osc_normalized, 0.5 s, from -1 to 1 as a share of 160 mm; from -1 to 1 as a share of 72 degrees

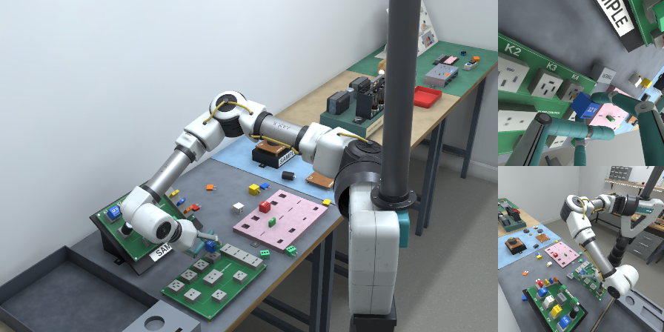R 438 -291 69, -33 -61 -72, -31 -65 70, 41, tips 0 41 169, 23 10 203, -13 6 203. Base. Camera 147 977 1118, 12 -85 -52, -99 -13 -2

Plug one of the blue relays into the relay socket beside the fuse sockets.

[-0.004, 0.003, -0.083, 0.003, 0.002, 0.011, 0.69, 0.000, 0.000, 0.000, 0.000, 0.000, 0.000, 0.000, 0.000, 0.000, 0.000, 0.000, 0.000]
